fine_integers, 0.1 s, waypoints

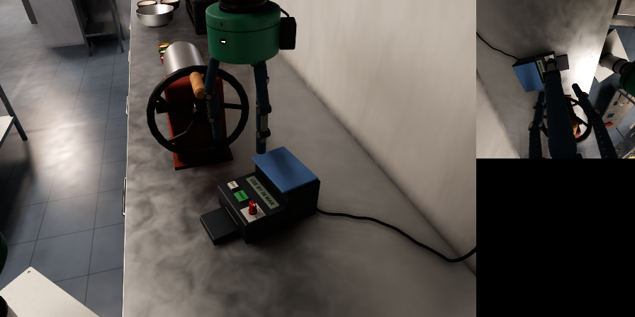R 665 411 266, 0 0 -100, -1 -100 0, 80. Camera 919 -2 589, -43 66 -62, 85 52 -4
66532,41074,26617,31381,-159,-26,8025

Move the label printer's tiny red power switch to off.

66852,40981,20117,31414,1,-2,4435
